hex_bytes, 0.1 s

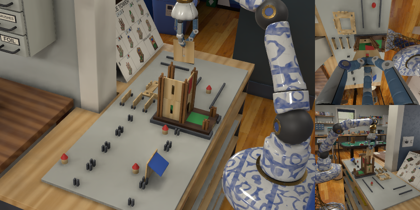R 126 680 1397, 7 100 -7, 56 -9 -82, 0, tips 0 -7 145, 5 2 145, -9 5 146. Base. Camera 991, 2 57 82, 100 -4 0

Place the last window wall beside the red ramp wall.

7F27FB8367E07FB7DBDA2800800800800800800800800800800800800
